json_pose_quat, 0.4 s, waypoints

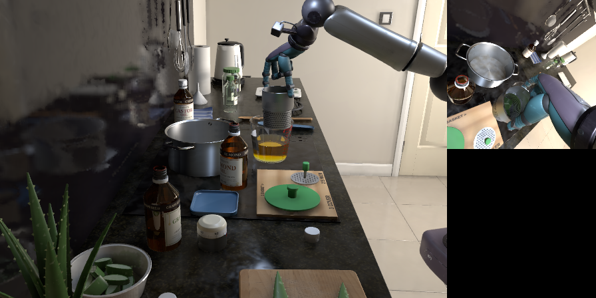R 509 -295 249, 0 0 -100, 38 -93 0, 59, tips 15 -4 125, 15 94 126, 6 45 63, -10 43 56, -22 42 51. Base. Camera 900 782 520, -20 -91 -37, -98 22 0
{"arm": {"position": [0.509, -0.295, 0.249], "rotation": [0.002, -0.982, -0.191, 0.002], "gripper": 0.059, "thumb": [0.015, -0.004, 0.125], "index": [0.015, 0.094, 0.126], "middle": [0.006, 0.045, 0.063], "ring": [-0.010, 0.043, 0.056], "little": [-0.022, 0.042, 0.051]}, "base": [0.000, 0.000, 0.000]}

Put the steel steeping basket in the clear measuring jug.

{"arm": {"position": [0.483, -0.411, 0.248], "rotation": [0.000, -0.932, -0.363, 0.001], "gripper": 0.044, "thumb": [0.015, 0.005, 0.127], "index": [0.015, 0.084, 0.127], "middle": [0.007, 0.045, 0.063], "ring": [-0.010, 0.042, 0.056], "little": [-0.021, 0.042, 0.051]}}
